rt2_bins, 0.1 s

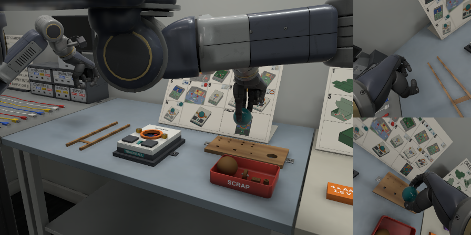R 498 -263 134, 0 0 -100, 100 1 0, 46, tips 15 16 124, 24 77 125, 6 77 126, -10 42 56, -22 41 51. L 459 286 152, 0 0 -100, -100 0 0, 14, tips 17 -26 107, 17 -67 108, 6 -44 74, -10 -40 66, -22 -39 60. Base. Camera -270 -466 382, 83 45 -32, 47 -88 0

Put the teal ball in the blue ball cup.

0 122 147 128 128 128 128 171 128 128 128 128 128 128 128 128 128 128 128 128 128 128 128 128 128 128 128 128 128 216 128 128 128 128 128 128 128 128 128 128 128 128 128 128 128 128 128 128
